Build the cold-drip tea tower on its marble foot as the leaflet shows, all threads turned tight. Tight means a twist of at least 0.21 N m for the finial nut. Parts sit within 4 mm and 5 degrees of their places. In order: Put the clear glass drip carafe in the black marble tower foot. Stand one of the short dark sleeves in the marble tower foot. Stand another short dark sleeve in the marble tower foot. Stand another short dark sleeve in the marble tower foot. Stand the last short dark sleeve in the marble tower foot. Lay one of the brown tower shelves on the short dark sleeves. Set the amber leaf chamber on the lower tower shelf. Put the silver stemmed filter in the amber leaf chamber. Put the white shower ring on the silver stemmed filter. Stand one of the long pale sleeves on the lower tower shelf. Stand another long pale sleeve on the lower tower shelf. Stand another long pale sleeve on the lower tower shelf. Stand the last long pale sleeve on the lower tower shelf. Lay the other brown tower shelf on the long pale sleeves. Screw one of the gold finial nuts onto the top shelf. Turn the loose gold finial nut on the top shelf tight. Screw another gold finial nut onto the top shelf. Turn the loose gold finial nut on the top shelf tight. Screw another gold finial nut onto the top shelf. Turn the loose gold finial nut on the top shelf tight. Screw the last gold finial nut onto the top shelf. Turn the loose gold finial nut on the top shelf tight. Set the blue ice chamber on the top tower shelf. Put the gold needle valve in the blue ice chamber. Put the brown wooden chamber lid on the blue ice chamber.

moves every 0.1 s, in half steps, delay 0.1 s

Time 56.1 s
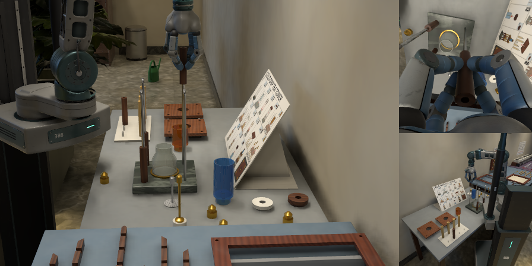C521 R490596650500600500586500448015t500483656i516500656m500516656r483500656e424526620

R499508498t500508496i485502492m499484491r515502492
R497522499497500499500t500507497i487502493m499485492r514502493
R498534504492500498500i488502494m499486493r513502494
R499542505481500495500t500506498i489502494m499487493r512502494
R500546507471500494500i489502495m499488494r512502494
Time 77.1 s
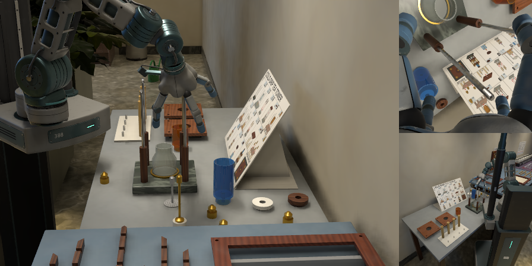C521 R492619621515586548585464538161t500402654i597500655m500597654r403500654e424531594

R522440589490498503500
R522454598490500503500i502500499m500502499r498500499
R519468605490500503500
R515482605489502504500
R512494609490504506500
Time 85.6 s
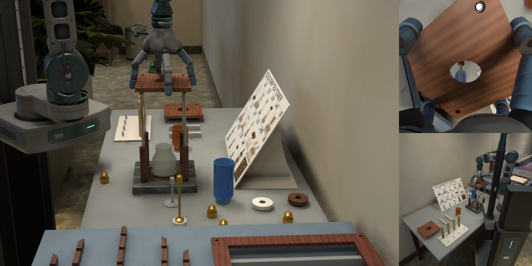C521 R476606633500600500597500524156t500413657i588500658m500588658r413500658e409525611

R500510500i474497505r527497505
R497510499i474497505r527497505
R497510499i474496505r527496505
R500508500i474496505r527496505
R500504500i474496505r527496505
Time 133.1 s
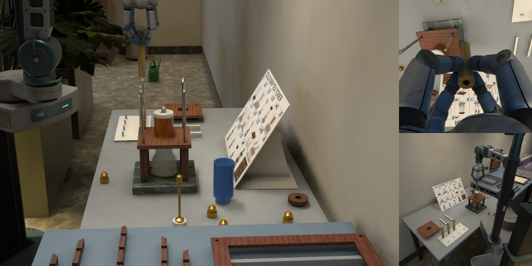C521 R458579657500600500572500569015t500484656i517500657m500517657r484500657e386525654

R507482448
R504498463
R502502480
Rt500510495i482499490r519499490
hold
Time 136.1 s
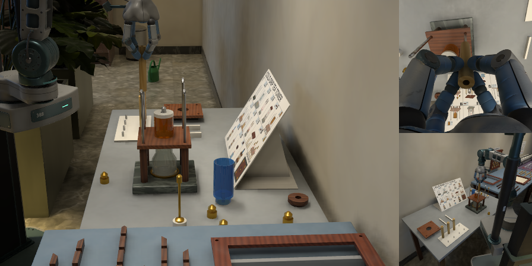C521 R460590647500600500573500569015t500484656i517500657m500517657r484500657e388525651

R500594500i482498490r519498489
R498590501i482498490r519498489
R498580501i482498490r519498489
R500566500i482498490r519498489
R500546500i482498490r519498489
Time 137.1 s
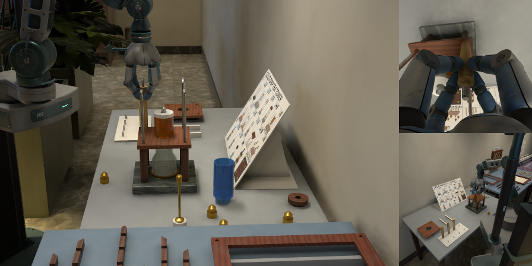C521 R460618647501600500573500569015t500483656i517500657m500517657r484500657e392526649

Rt500507497i486498493m500486493r514498493
Rt500502499i495499498m500495498r505499498
R500500500t500499500i501500500m500501500r499500500
Rt500497500i503500500m500503500r497500500
Rt500495500i505500500m500505500r495500500
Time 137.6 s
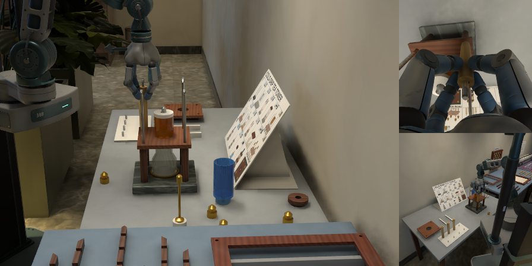C521 R460618647500600500573500569018t500482657i519500657m500519657r482500657e392526649

Rt500487500i512500500m500512500r487500500
Rt500489501
Rt500493501i507500500m500507500r492500500
R500492500t500493500i508500500m500508500r492500500
R500472500t500493500i508500500m500508500r492500500
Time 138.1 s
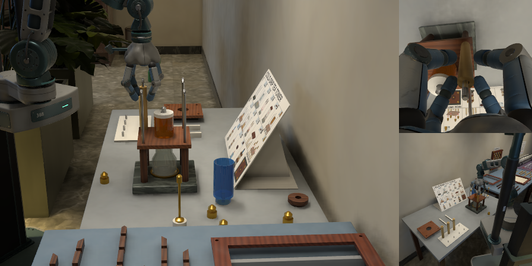C521 R460618647500600500572500569041t500470657i530500657m500530657r470500657e392526649

R500452500
R500440500
R500444507i501500500r499500500e489498497
R502458524
R501476546500498500500
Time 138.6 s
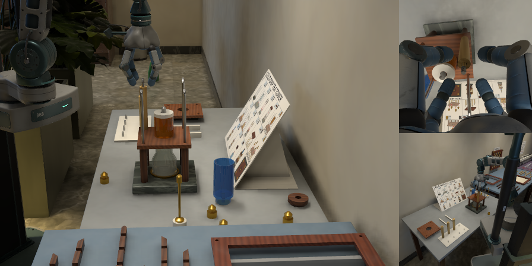C521 R460606649501600500573500569056t500463657i537500657m500537657r463500658e389526650

R503494572
R502510591501498502500
R499522598501498502500
R497530599500496500500
R494534596
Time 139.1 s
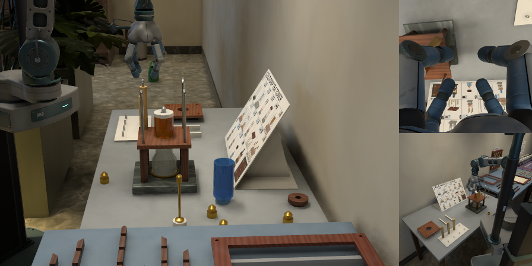C521 R460607670500600500571500570056t500463657i537500657m500537657r463500658e390525655

R491538596500498500500
R490542594501496502500
R488542595
R485542594502498499500
R483542593502498499500
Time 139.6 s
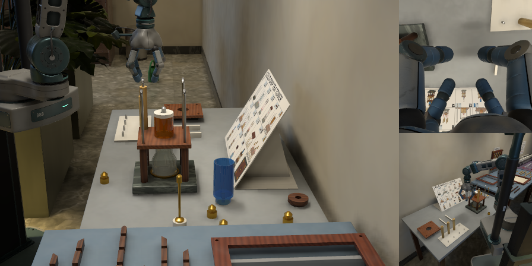C521 R457618695499600499570501572056t500463657i537500657m500538657r463500658e397526664

R482542592502496499500
R482542592
R482542592500498500500
R479542591500498500500
R481542590502496499500
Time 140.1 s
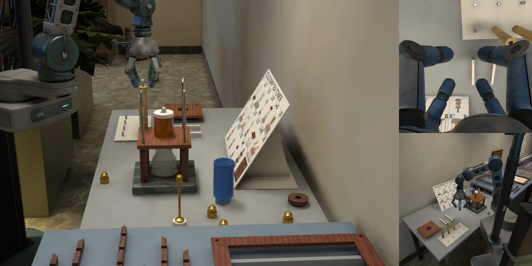C521 R451630723500600499568501573056t500463657i537500657m500538657r463500658e406528681

R481540583
R483538570
R487534554502498499500
R492530537
R496522521
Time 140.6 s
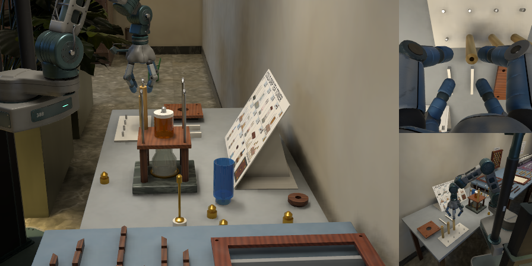C521 R447640740500600500566500575056t500463657i537500657m500538657r463500658e411532695

R498512508
hold
hold
hold
R499516498t500509500i491500500m500491500r510500500
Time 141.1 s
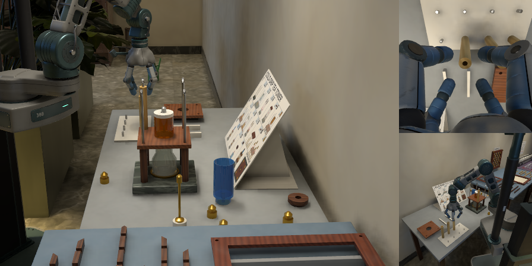C521 R447642741500600500566500575056t500463657i537500657m500538657r463500658e411532696

R499534498t500512500i488500500m500488500r512500500
R501544497t500512500i488500500m500488500r512500500
R502542499t500512500i488500500m500488500r513500500
R500536500t500510500i488500500m500488500r511500500
R498528501t500504499i495500498m500494498r506500498
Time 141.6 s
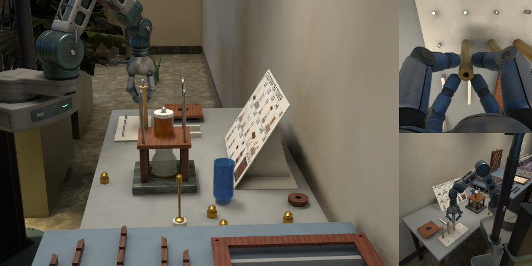C521 R447651741500600500566500575026t500478658i523500658m500523658r478500658e414535700

R500514500500500500500t500504500i496500500m500496500r504500500
Rt500504498i495500497m500494497r506500497
Rt500509496i487500494m500488494r513500494
Rt500513493i480500490m500480490r520500489
Ri481500490m500481490
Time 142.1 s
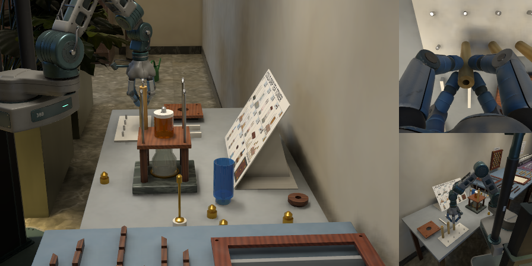C521 R447654741500600500566500575017t500483657i519500657m500519657r482500657e416536702

hold
hold
hold
hold
R500476500
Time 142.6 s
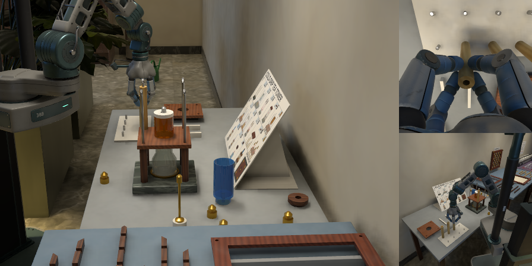C521 R447654741500600500566500575017t500483657i518500657m500518657r483500657e416536702

R501450497
R502434487
R508430474
R520428454
R527428436
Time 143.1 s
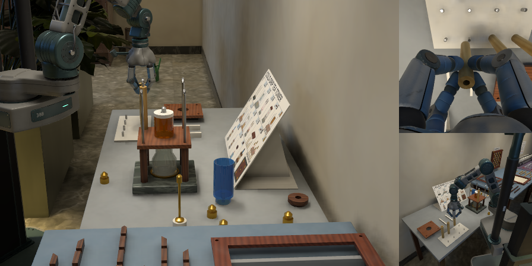C521 R448639737501600500566499575016t500483657i518500657m500518657r483500657e411532694

R532430424498502501500
R534432420498504501500
R536436419498506501500
R538436418500506500500
R540438417500506500500
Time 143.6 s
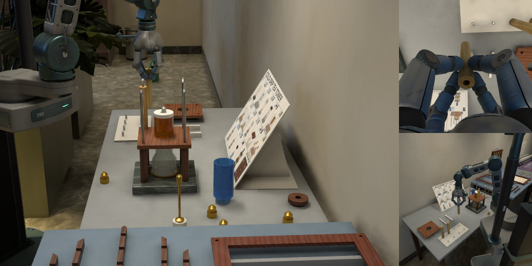C521 R458621717500600500568500573016t500483657i518500657m500518657r483500657e405527678

R541438419500506500500
R539438420498506501500
R541438419
R541440419498504501500
R541440419
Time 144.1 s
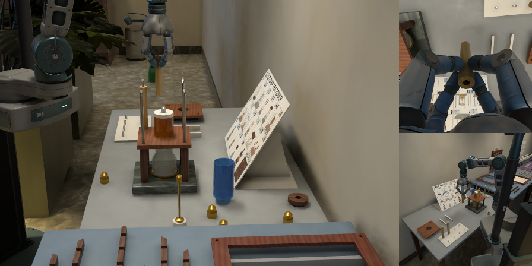C521 R468604695500600500572500570016t500483657i518500657m500518657r483500657e402526668

R541440419
R539440420
R540442417
R540444417
R541446419e539512491
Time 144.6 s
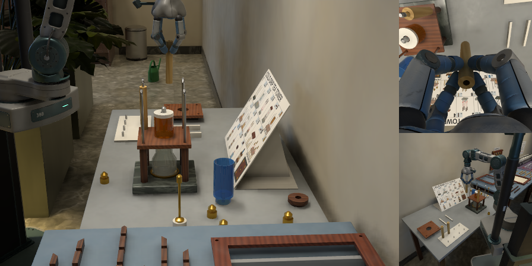C521 R479588672500600500572500569016t500483657i518500657m500518657r483500657e407528663

R538450422e544514495
R534458432
R531466434
R524480446
R518494464
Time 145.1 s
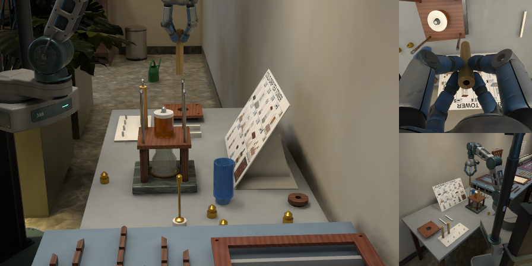C521 R488576653500600500573500569016t500483657i518500657m500518657r483500657e418532660

R511502482
hold
hold
hold
hold
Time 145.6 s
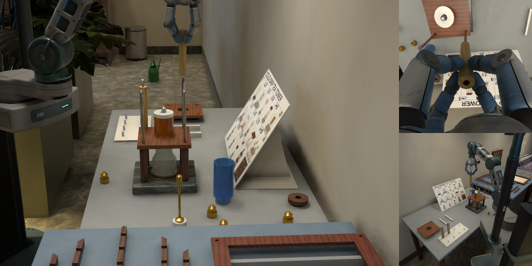C521 R489576649500600500572500569016t500483657i518500657m500518657r483500657e422534658

R503504501
R504508502
R504510502
R500510500
R499510498
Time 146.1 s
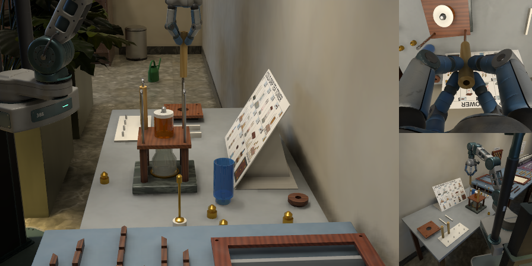C521 R490578650500600500572500569016t500483657i518500657m500518657r483500657e422534658

R500510500
R500512500
R500512500m501481489r518500490
R498510501
R500510500
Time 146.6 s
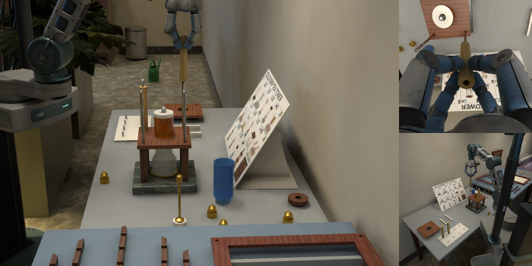C521 R490581650500600500572500569016t500483657i518500657m500518657r483500657e421534658

R500510500
R500510500
hold
hold
hold
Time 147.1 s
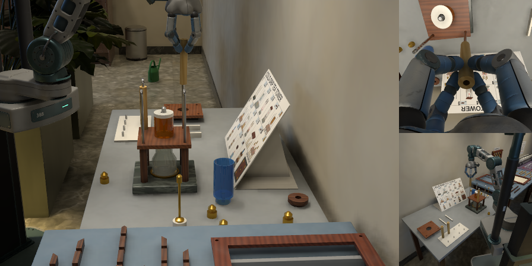C521 R490583650500600500572500569016t500483657i518500657m500518657r483500657e420533657

R497522499
R497548499
R499572498
R499588498
R498594501
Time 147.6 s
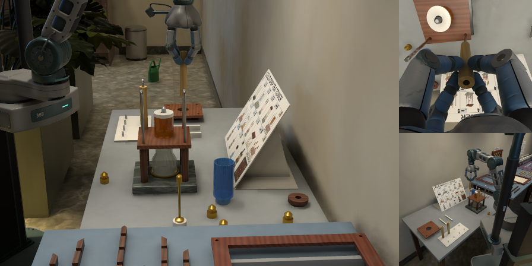C521 R490594650499600500572500569016t500483657i518500657m500518657r483500657e418533657

R498590501
R500580500
R500566500
R498548501
R498530501
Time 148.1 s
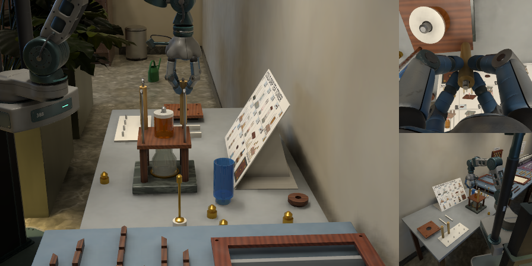C521 R490616649499600500572501569016t500483657i518500657m500518657r483500657e420534655

R500514500
hold
hold
Rt500506498i491500496m500490496r509500496
R500500500t500499500i499500500m500500501r499500500
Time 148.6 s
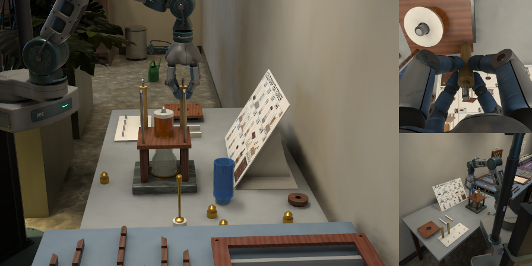C521 R489618649500600500572500569016t500483657i518500657m500518657r483500657e420534655

Rt500498500i502500500m500502500r498500500
Rt500496500i504500500m500504500r496500500
Rt500489500i511500500m500511500r489500500
Rt500488500i512500500m500511500r488500500
Rt500492500i508500500m500507500r492500500
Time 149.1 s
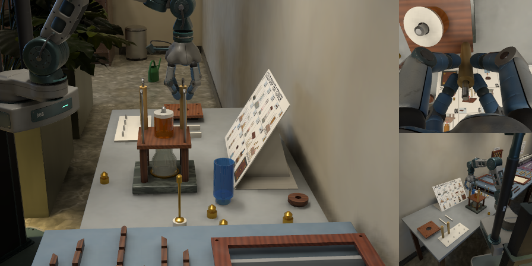C521 R490619649500600500572500569032t500475657i525500657m500525657r475500657e420534655

R500494500t500495500i505500500m500505500r494500500
R500474500t500493500i507500500m500507500r492500500
R500452500m500507500
R501440502
R501442509
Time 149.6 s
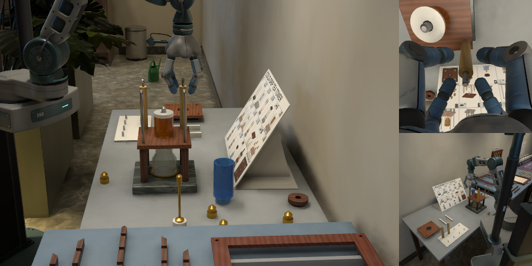C521 R490612650500600500572500569053t500464657i536500657m500536657r464500657e419534655

R499456531
R498472557500498500500
R498486584
R496498600500498500500
R490510610
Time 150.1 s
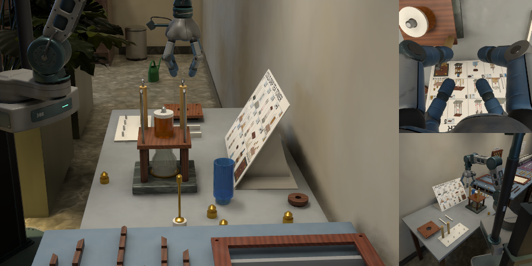C521 R489603664500600500572500570055t500463657i537500657m500537657r463500657e417532661

R484520609500498500500
R481530606
R476536602501496502500
R471542598
R466546594502498499500
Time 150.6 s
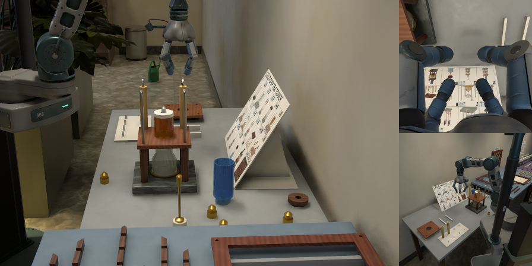C521 R484610692500600499570501571056t500463657i537500657m500537657r463500657e416530672

R460550590502498499500
R453550587
R452550585500498500500
R450548585500496500500
R444546583
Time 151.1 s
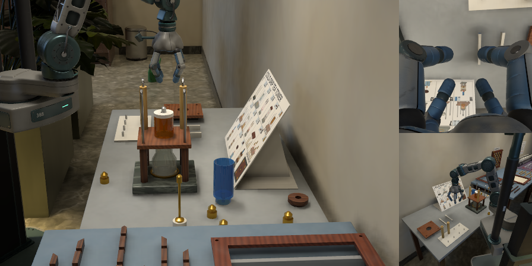C521 R472624716500600499569501572056t500463657i537500657m500537657r463500657e415530682

R443544584
R441540585502498499500
R440534588502496499500
R442530587
R445526585501498502500
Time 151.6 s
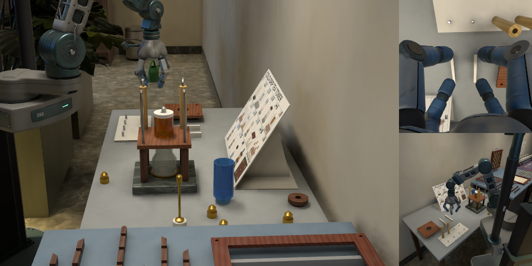C521 R457635739501600500567500574056t500463657i537500657m500537657r463500657e413531695

R453522578501498502500
R463520568
R474520547
R484520528500498500500
R494512513
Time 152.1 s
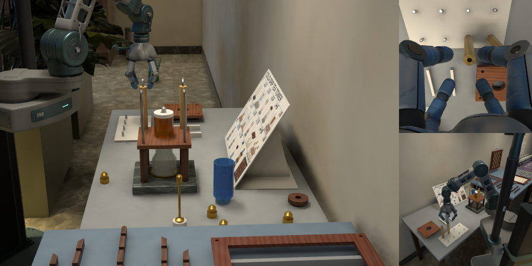C521 R446641756500600499567501575056t500463657i537500657m500537657r463500657e412533708

hold
hold
R499502498i499500500m500499500r501500500
R499516498t500511500i489500500m500488500r511500500
R500532500
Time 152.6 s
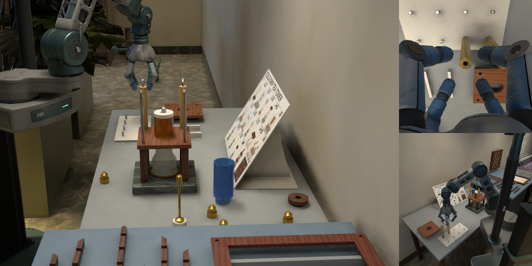C521 R446642757500600500566500575055t500463657i537500657m500537657r463500657e413534710

R500542500t500511500i488500500m500488500r512500500
R499544498t500512500i488500500m500488500r512500500
R499536498t500511500i489500500m500489500r511500500
R500526500t500503499i495500498m500494498r505500498
R500514500t500501500i496500500m500499500r504500500
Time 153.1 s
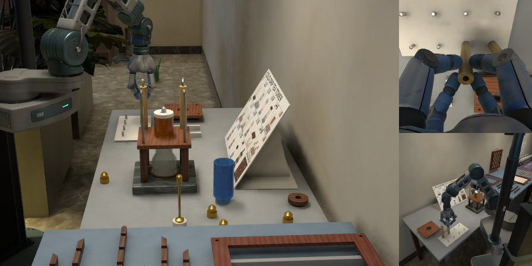C521 R446653757500600499566501575019t500481658i519500658m500520658r480500658e416537714

Rt500504498i494500498m500493497r505500498
Rt500510496i487500495m500487494r512500495
Rt500514493i481500489m500480489r519500489
Rm500481490
R500500500i482500490r518500490
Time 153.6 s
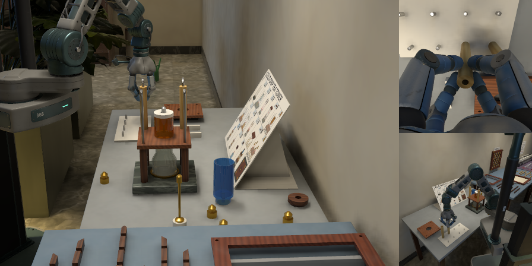C521 R446654757500600500566500575017t500482657i517500657m500518657r482500657e416538715

hold
hold
hold
R500476500
R499452498
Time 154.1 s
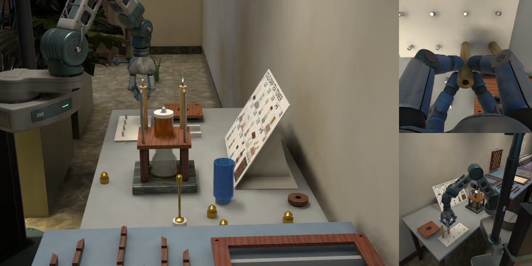C521 R446653757500600500566500575016t500482657i517500657m500518657r482500657e416538715

R498440489
R498442476
R494442455500502500500
R490440432
R488440416
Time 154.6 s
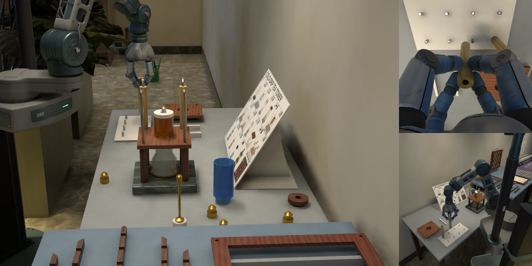C521 R445638750501600500567500575016t500482657i517500657m500518657r482500657e411532705

R488444412
R488446412498502501500
R489446409
R491448408499502503500
R492448407
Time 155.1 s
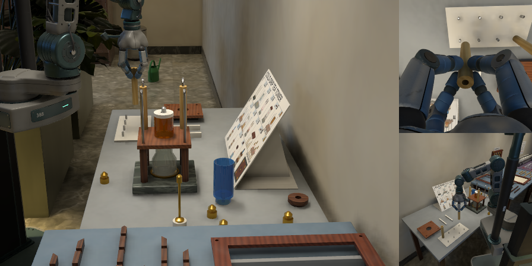C521 R442623727501600500567499574016t500482657i517500657m500518657r482500657e399526681

R495448408498502501500
R497448407498502501500
R500450408498502501500
R503450406498502501500
R505450405498502501500
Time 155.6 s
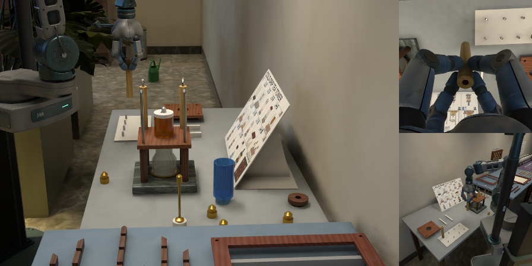C521 R441609702500600501569499573016t500482657i517500657m500518657r482500657e385525663

R506450406498502501500e465502463
R510452406
R512452405498502501500
R513454407
R516454408
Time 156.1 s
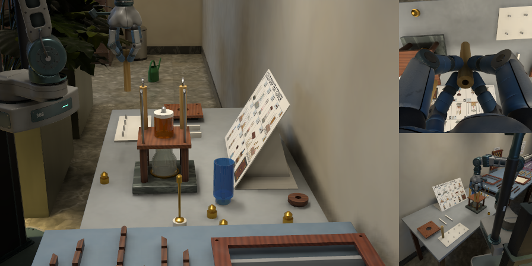C521 R444596677500600500570500572016t500482657i517500657m500518657r482500657e376526654

R519456406500502500500
R521458405
R524460405498502501500
R526460406
R529462407499502498500
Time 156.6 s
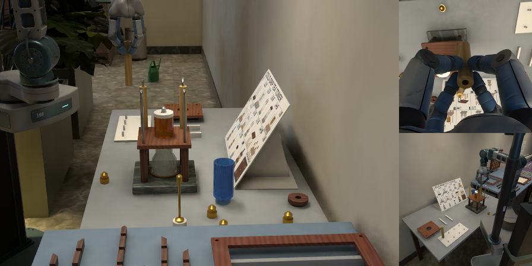C521 R449584651499600500571500571016t500482657i517500657m500518657r482500657e377525652

R529464407499504498500
R532466407t500512494i482499490r518499490
R537470412i482499490r518499490
R534478420i482499490r518499490
R530488432i482499490r518499490
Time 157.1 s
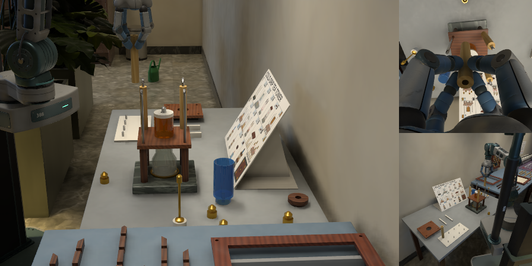C521 R457576627500600500572500570016t500482657i517500657m500518657r482500657e388526647

R522500450499502498500i482499490r518499490
R516508468i482499490r518499490
R509506483i482499490r518499490
Ri482499490r518499490
Ri482498490r518498490
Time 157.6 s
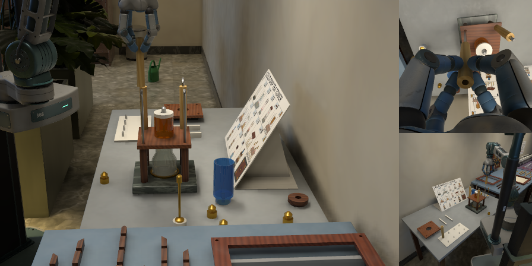C521 R462576617500600500572500569016t500482657i517500657m500518657r482500657e396528642

Ri482498490r518498490
R500502500i482498490r518498490
R500504500i482498490r518498490
R500506500i482498490r518498490
R500508500i482498490r518498490
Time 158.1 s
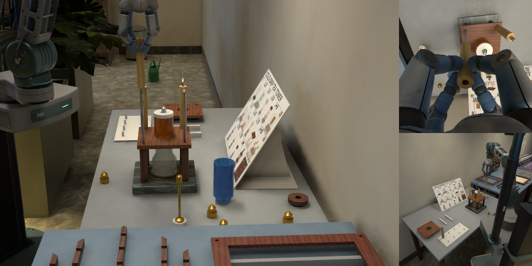C521 R462576617500600500572500569016t500482657i517500657m500518657r482500657e396528642

R500508500i482498490r518498490
R501508502i482498490r518498490
R501508502i482498490r518498490
R500510500i482498490r518498490
R500510500i482498490r518498490
